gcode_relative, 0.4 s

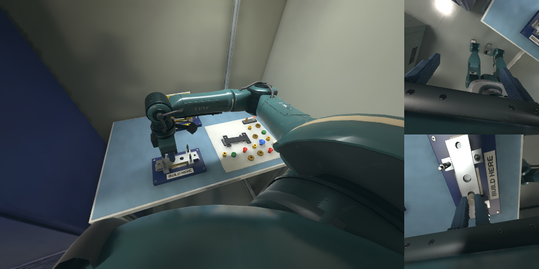R 398 -118 73, 0 0 -100, -95 30 -1, 12. L 300 217 337, 0 0 -100, 0 -100 0, 110. Base. Head -34 46. Camera 96 -46 478, 58 -40 -71, -57 -82 0

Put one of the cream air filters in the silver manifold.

T1 G91 G1 X0.2 Y0.5 Z-8.8 A0.0 B0.0 C0.0 S0.0
